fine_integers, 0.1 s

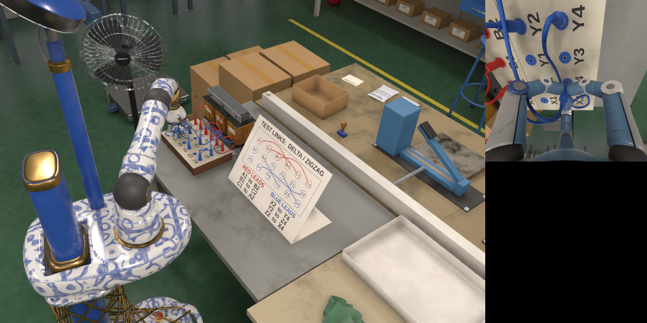R 306 588 76, 8 3 -100, -94 33 -7, 8, tips 0 -12 132, 9 5 131, -11 7 132. Base. Camera 48 -1084 1359, 24 72 -65, 95 -30 1
30583,58750,7564,-17768,24871,-338,795,0,-1248,13184,894,481,13101,-1133,697,13222,0,0,0

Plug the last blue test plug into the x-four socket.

30514,58662,6862,-17985,25174,-239,0,0,-969,13020,674,356,12977,-737,447,12921,0,0,0
